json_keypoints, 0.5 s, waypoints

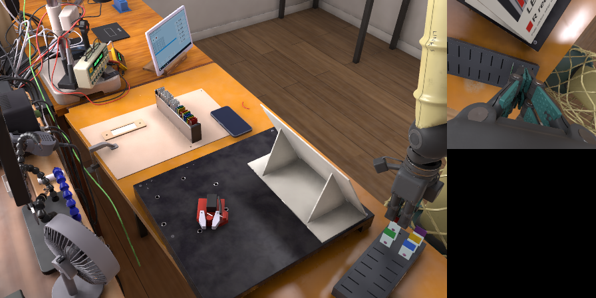R 503 -20 108, 0 0 -100, -99 -12 0, 0. Base. Camera 1157 195 824, -46 -59 -67, -78 62 -1
{"arm": {"points": [502.4, -19.7, 227.8, 512.5, -18.5, 107.8, 492.5, -20.9, 107.7]}, "base": [0.0, 0.0, 0.000]}

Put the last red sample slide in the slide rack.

{"arm": {"points": [506.6, -19.0, 309.9, 516.7, -17.8, 189.9, 496.9, -20.3, 189.9]}, "base": [0.1, 0.1, 0.000]}
